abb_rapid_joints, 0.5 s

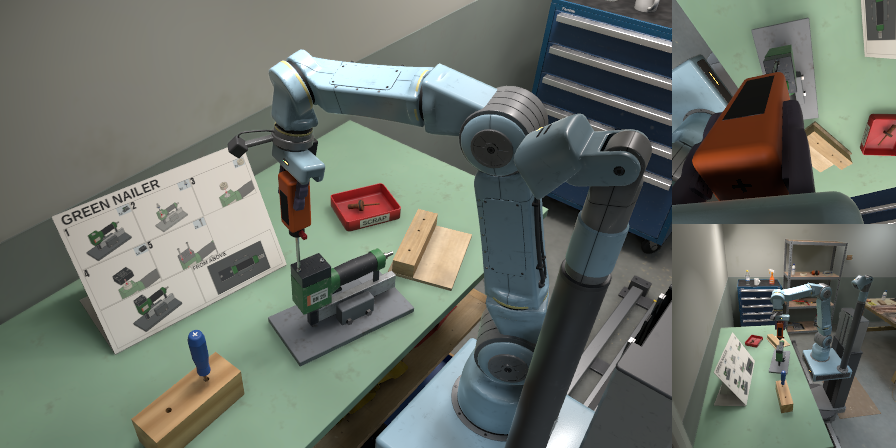R joints -24 6 -11 93 -16 92 88, 464 132 366, 4 19 -98, 97 -26 -1, 41. Torso joints 474. Base. Camera -189 726 1016, 52 -57 -64, -74 -67 0
MoveAbsJ [-23.6,6.2,-11.2,92.5,-15.6,91.7,88.2], vmax, fine, tool0;
g_MoveTo 41.2;
Set_torso [474.1];
Set_base [0.0,0.0,0.0];

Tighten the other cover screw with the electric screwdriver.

MoveAbsJ [-23.8,6.4,-11.2,93.4,-15.4,90.4,89.5], vmax, fine, tool0;
g_MoveTo 31.7;
